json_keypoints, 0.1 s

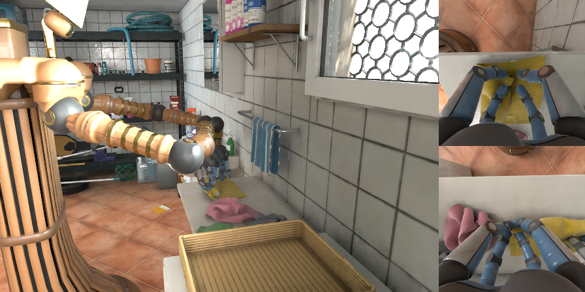R 614 -101 77, 0 1 -100, 76 65 0, 8, tips 0 -9 180, 14 1 180, 0 19 180, -10 1 181. L 723 103 36, 0 0 -100, 76 66 0, 35, tips 0 28 179, 28 0 178, 0 -27 178, -28 0 179. Base. Camera 264 -1393 611, 29 92 -25, 95 -31 -1
{"right": {"points": [614.3, -101.9, 196.8, 603.4, -110.5, 76.7, 624.9, -92.0, 76.8], "thumb": [0.0, -9.0, 179.6], "index": [13.6, 0.7, 180.4], "middle": [-0.2, 19.0, 180.2], "ring": [-9.8, 1.1, 180.7]}, "left": {"points": [723.6, 102.6, 155.7, 744.2, 121.0, 35.7, 702.4, 84.7, 35.7], "thumb": [0.0, 28.2, 178.6], "index": [28.4, 0.3, 178.4], "middle": [0.0, -26.7, 178.0], "ring": [-28.1, 0.3, 178.6]}, "base": [0.0, 0.0, 0.000]}

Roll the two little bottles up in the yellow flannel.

{"right": {"points": [614.4, -101.8, 196.8, 606.6, -107.7, 76.8, 621.8, -94.7, 76.8], "thumb": [0.0, 6.1, 171.0], "index": [-7.8, 0.2, 166.9], "middle": [-0.1, -3.6, 167.6], "ring": [12.3, -0.1, 166.7]}, "left": {"points": [723.5, 102.2, 151.6, 745.4, 121.5, 31.6, 701.4, 83.3, 31.6], "thumb": [0.0, 28.3, 178.6], "index": [28.8, 0.3, 178.6], "middle": [0.1, -29.7, 178.9], "ring": [-28.5, 0.3, 178.8]}}
